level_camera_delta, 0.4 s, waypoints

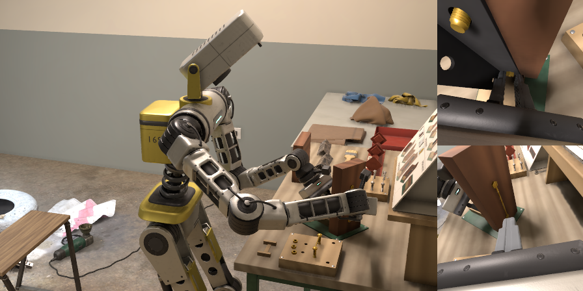R 402 703 1441, 24 47 85, 96 -1 -28, 0. L 373 791 1582, 58 75 -32, -76 35 -54, 17. Base. Camera 1667, 0 33 94, 100 0 0

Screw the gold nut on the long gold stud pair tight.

R501501500500500500500 L502503499493500509490 B500500500
